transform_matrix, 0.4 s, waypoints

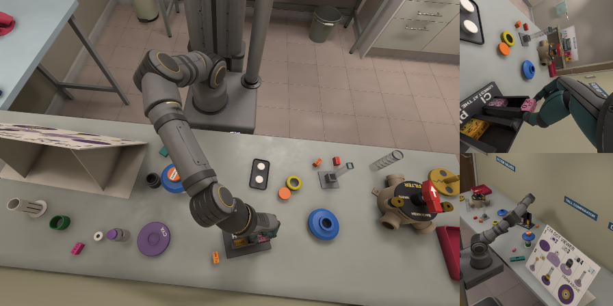R 564 210 133, 41 15 -90, -31 95 1, 15, tips 13 19 104, 13 57 106, 6 38 52. Base. Camera 596 114 680, -42 -2 -91, -10 99 3
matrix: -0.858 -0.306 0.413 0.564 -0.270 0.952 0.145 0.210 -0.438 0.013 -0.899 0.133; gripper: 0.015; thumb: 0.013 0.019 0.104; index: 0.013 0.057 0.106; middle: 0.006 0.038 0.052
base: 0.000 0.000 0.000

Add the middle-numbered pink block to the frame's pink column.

matrix: -0.858 -0.306 0.413 0.564 -0.270 0.952 0.145 0.211 -0.438 0.013 -0.899 0.133; gripper: 0.020; thumb: 0.013 0.015 0.104; index: 0.013 0.060 0.106
